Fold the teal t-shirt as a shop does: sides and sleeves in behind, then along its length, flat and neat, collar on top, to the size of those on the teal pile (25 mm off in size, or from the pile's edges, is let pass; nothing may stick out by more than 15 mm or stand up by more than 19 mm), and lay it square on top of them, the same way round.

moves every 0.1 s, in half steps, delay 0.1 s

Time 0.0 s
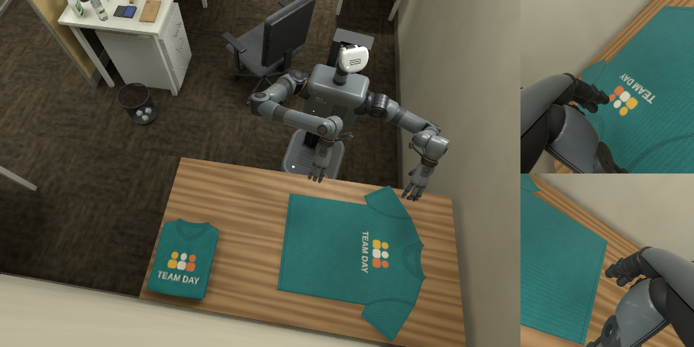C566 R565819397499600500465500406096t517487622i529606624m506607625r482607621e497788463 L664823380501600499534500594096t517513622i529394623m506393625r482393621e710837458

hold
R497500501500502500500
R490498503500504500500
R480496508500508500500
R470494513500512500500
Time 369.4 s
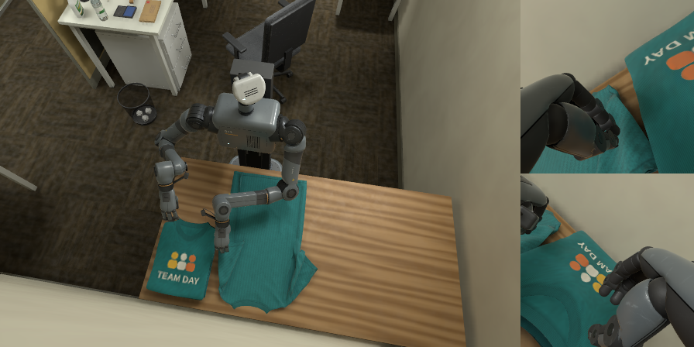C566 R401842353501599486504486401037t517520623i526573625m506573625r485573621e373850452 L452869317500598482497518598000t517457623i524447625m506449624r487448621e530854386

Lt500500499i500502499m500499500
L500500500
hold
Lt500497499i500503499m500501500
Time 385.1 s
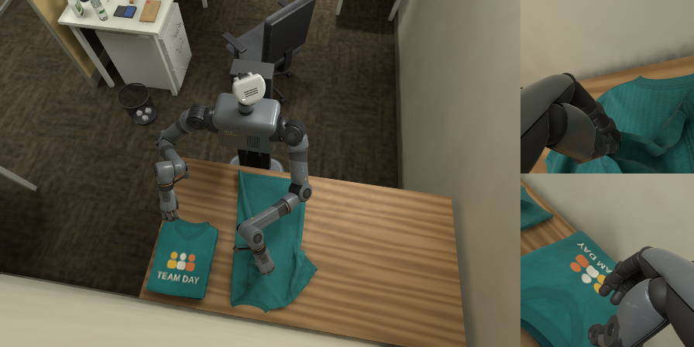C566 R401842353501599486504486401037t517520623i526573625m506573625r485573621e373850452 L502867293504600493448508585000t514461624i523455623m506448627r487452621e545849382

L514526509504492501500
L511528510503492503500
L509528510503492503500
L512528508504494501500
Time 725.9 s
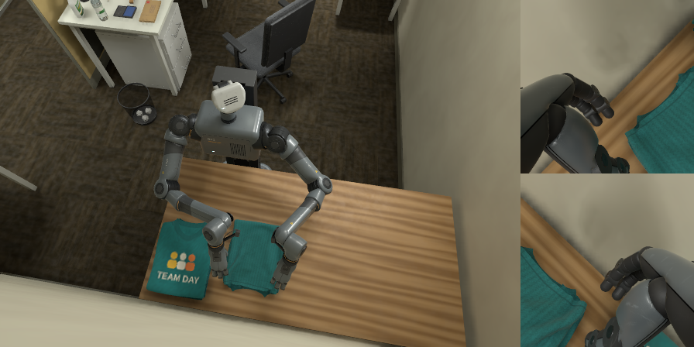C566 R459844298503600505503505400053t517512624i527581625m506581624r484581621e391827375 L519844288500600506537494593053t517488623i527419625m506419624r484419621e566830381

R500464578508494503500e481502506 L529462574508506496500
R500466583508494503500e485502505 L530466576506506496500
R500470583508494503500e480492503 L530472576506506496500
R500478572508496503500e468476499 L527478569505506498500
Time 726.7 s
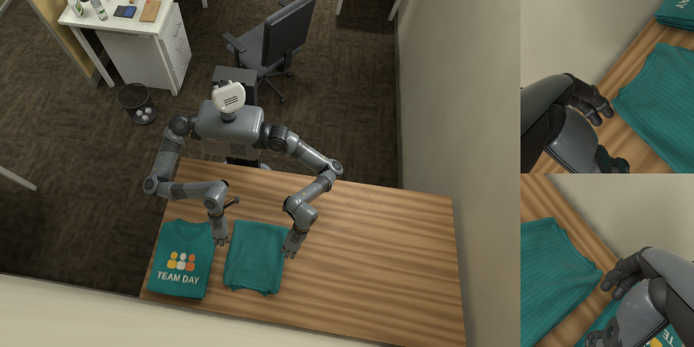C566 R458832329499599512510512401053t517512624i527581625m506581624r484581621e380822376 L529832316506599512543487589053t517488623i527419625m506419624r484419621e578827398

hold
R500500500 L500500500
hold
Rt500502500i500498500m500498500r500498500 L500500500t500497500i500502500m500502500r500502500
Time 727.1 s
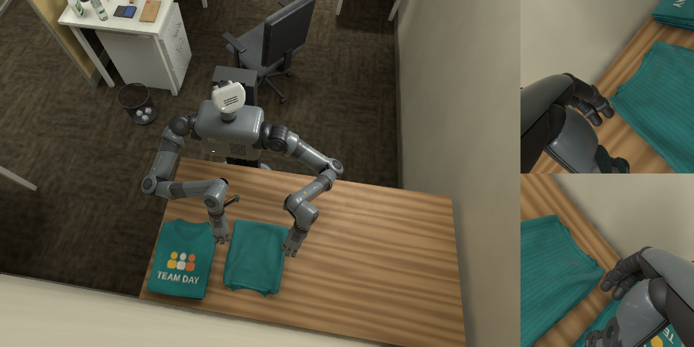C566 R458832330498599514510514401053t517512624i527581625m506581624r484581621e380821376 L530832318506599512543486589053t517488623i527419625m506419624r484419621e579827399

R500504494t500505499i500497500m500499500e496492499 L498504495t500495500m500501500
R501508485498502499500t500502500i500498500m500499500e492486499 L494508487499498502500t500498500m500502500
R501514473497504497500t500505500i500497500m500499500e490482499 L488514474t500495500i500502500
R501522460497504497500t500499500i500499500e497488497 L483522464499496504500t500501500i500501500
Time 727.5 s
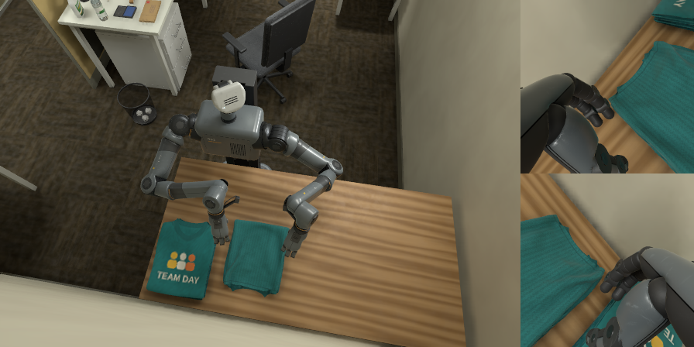C566 R459833329498599513510513401048t517515623i526579625m506580624r485579621e379819376 L529833316506599512542486590048t517485623i527421625m506420624r484420621e578827398

R503532448497506497500i500501500e505500498 L478532454496494505500
R504538440495506496500i500501500 L474540446496494505500
R505544438493506495500 L473546444494494504500
R502550439493508495500 L473548446494492506500
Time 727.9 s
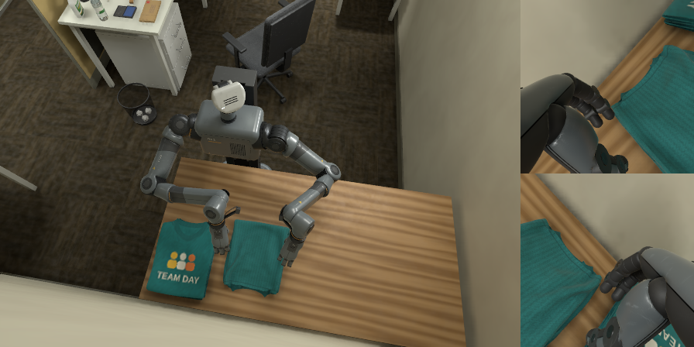C566 R459839318501599511506511401048t517515623i526579625m506579624r485579621e380818375 L525839307502599511540489591048t517485623i526422625m506421624r485421621e575828393

R504552442492508497500e521526501 L473550450494492506500
R505554444492506497500 L475552451494494504500
R505556449494506498500 L478556454494494504500
R502556452494506498500 L479558457494494504500
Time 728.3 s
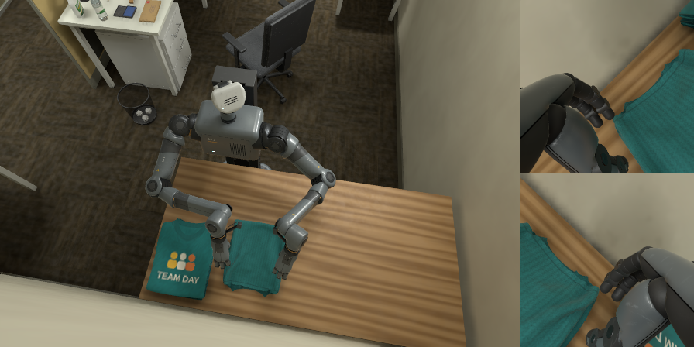C566 R461850305504600506501506400048t517515623i526579625m506579624r485579621e384823375 L519850295498600508535494593048t517485623i526422625m506421624r485421621e569833388

R501560456492506497500 L481560459494494504500
R502564458493506495500 L482562462495494502500
R501566460494506498500 L482564466495494502500
R502564465494506498500 L485564469495496502500
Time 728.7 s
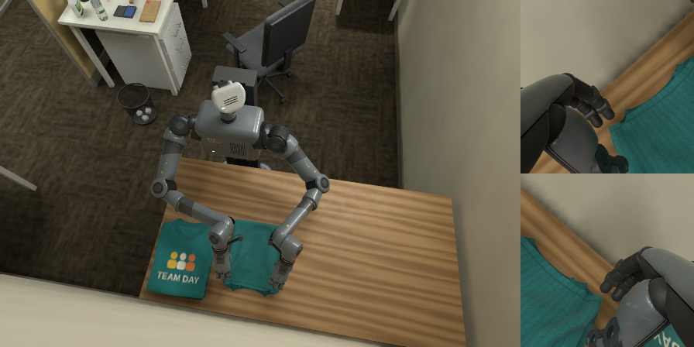C566 R461863294506600502497503400048t517515623i526579625m506579624r485579621e389826375 L515863286495600504531497595048t517485623i526422625m506421624r485421621e564838385

R502558471494504498500 L490558475495496502500
R501548479494504498500 L491546482
R500532487 L493532489497498501500
R498518493 L496518492497498501500
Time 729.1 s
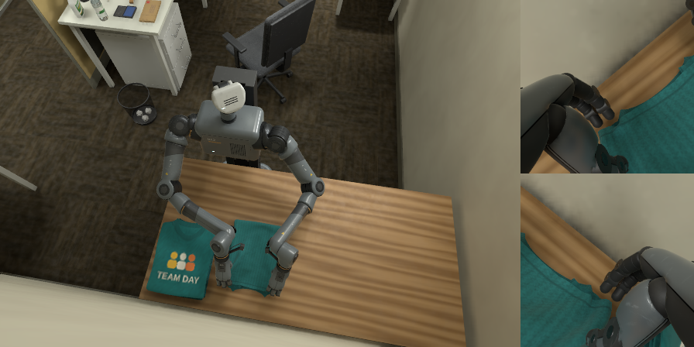C566 R462875288507600499494499400048t517515623i526579625m506579624r485579621e394830376 L513875280493600502528500596048t517485623i526422625m506421624r485421621e559842384

R499508496 L499508497
hold
hold
hold
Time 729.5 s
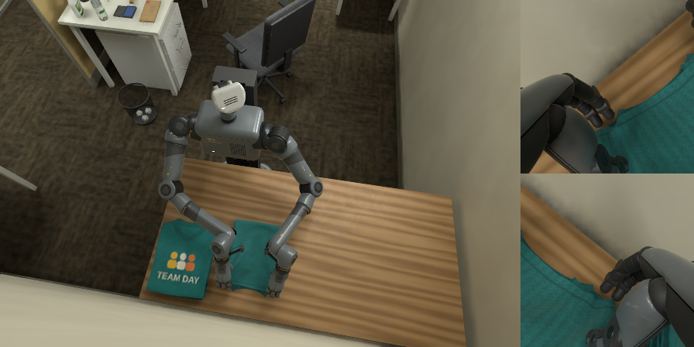C566 R462878287507600498493499400048t517515623i526579625m506579624r485579621e395831376 L512878279493600500527502596048t517485623i526422625m506421624r485421621e558843384

R499500502 L500500500
R501504503 L500504500
R502508501 L500508500
R502510501 L499510502
R500510500 L499512502
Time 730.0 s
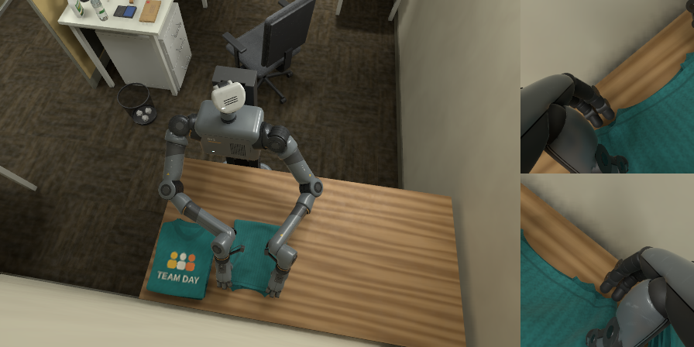C566 R462879287507600498493499400048t517515623i526579625m506579624r485579621e395831377 L512879279493600500527502596048t517485623i526422625m506421624r485421621e557844384

R501512503 L499512502
R501512503 L500510500
R502512501499500502500e503498499 L498510499
R500512500e501496498 L498512499
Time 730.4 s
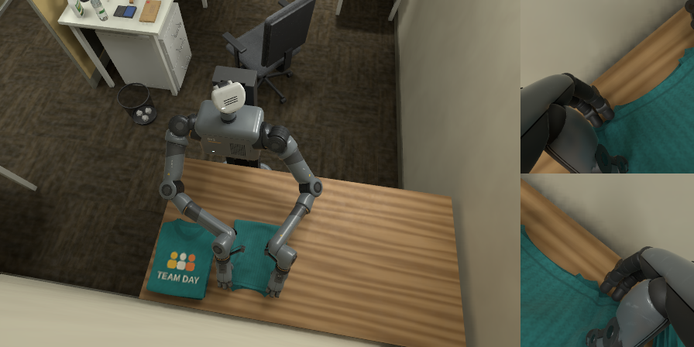C566 R462881287507600498493499400048t517515623i526579625m506579624r485579621e395832377 L512881279493600500527502596048t517485623i526422625m506421624r485421621e557844384

R500510500 L499512502
R500510500 L499510502
R501512503 L500510500
R501512503 L500510500
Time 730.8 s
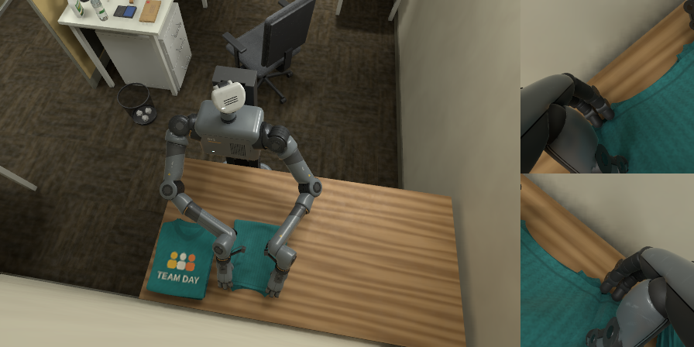C566 R462884287506600498493498400048t517515623i526579625m506579624r485579621e396832377 L512884279493600501527502596048t517485623i526422625m506421624r485421621e556845385

R502510501 L500510500
hold
hold
R500502500 Lt500500501i500499500
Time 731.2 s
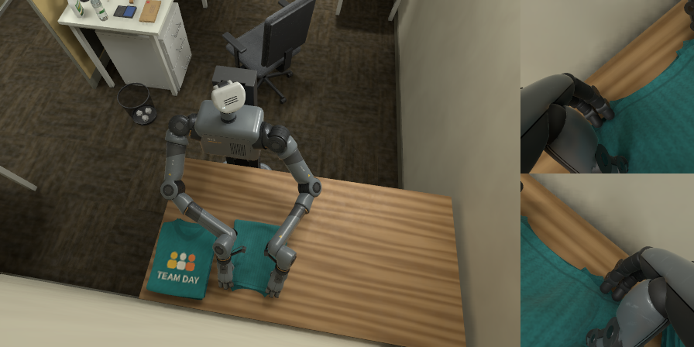C566 R462886287506600498493498400048t517515623i526579625m506579624r485579621e396833377 L512885279493600500527502596048t517486623i526422625m506421624r485421621e556845385

hold
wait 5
R501502498t499500501 L500504500
R501504498 L500506500
R500506500 Lt500500499
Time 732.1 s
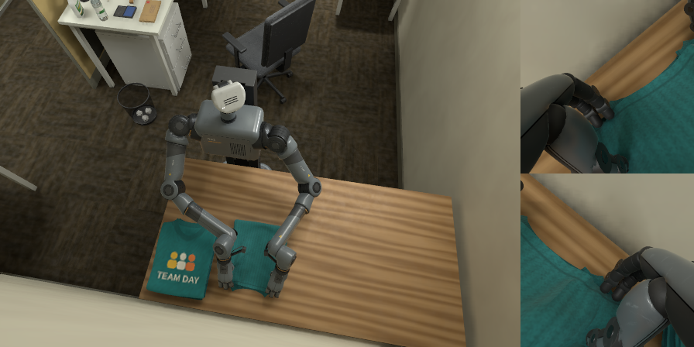C566 R463886287506600498493498400048t516515624i526579625m506579624r485579621e397833377 L512885279493600500527502596048t517485624i526421625m506421624r485421621e556845385

L497506501
R500504500t500499500 L498508499
R500506500
hold
Rt501499499 L500508500m500500501
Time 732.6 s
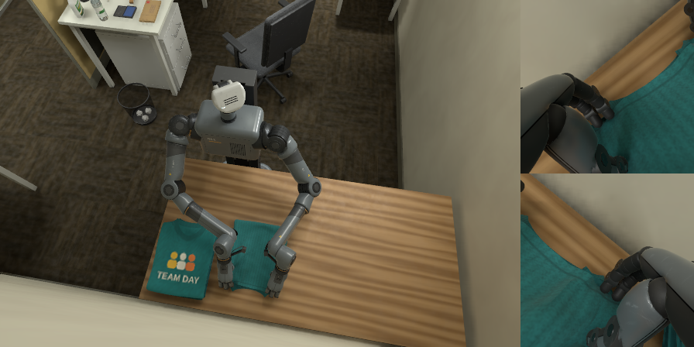C566 R463886287507600498493498400047t516515624i526579625m506579624r485579621e397833377 L512886279493600500527502596048t517486623i526421625m506421624r485421621e556846385

R501506498 Lt500500501
hold
Rt500499500 L500510500
R500506500
Rt501499500
Lt501500500
R501506498m500501501
Rt500498501
Lm500499500
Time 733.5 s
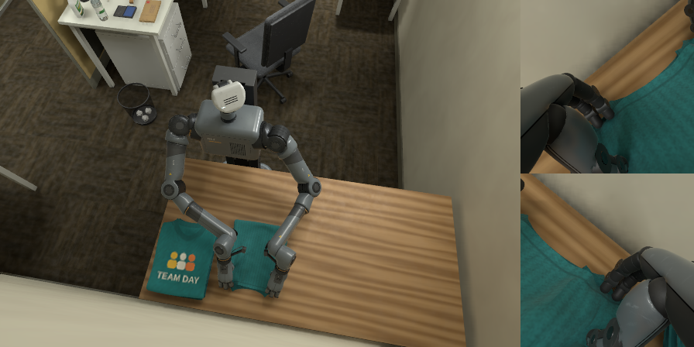C566 R463886287506600498493498400048t517514623i526579625m506579625r485579621e397833377 L512886279493600500527502596048t517486624i526421625m506421625r485421621e556846385

hold
hold
Rt501499500
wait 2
Rm500499499 Lm500499500
R501508498503500499500 L500510500504500499500i500500501
R501508498505500498500 L500510500506500500500
R501508498507500498500 L498510499506500500500t501500500
R500506500506500500500 L498510499504500499500
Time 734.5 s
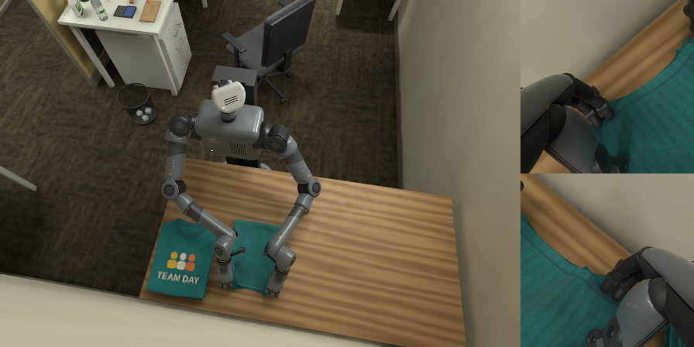C566 R463887287507600500493500400048t517515624i526579625m506579624r485579621e397833377 L512886279493600502527500596048t517485624i526421625m506421624r485421621e556845384

Li500500499
R500508500m500500501
R501508498
Rm500501501
